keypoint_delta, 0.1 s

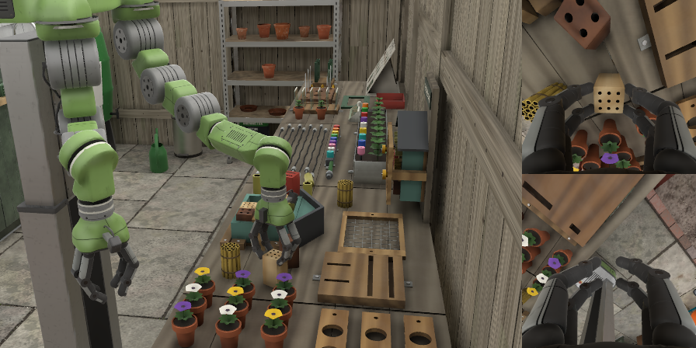R -295 563 928, 1 100 1, -83 1 -56, 20, tips 19 -18 147, 18 18 147, -18 18 146, -18 -18 147. L 14 686 1268, 0 100 0, 78 0 -63, 40, tips 18 28 146, 18 -28 146, -18 -28 146, -18 28 146. Base. Camera 771, -1 35 94, 100 3 0

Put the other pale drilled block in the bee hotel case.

R500500500503500503496500498t500500500i500500500m500500500r500499500 L499470500490500509511500490t500491498i500515496m500516496r500484496 B500500500
